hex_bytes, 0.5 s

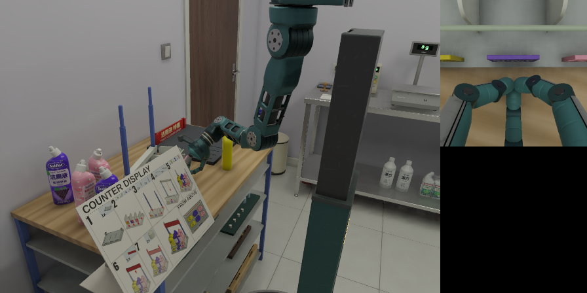R -120 672 1244, -42 91 8, 60 21 77, 1, tips 0 -9 152, 8 5 151, -7 4 152. Base. Camera 718, 1 41 91, 100 -2 0

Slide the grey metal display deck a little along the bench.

7FA80593E800800800F93800800800800800800800800800800800800
